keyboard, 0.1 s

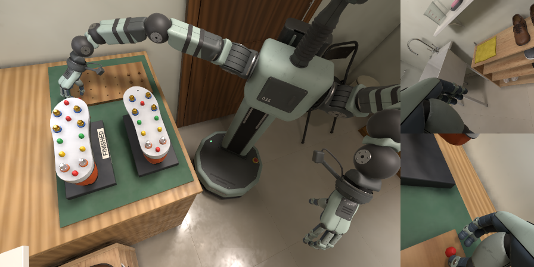R -400 681 555, 0 100 0, -67 0 -74, 24, tips 13 21 104, 20 58 105, 5 58 105, -9 34 55. L 349 488 76, 0 100 0, 38 0 92, 81, tips 13 10 103, 18 -89 104, 3 -89 105, -11 -90 102. Base. Camera 737, 13 84 52, 99 -15 0

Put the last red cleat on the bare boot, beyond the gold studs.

R> f4 w1
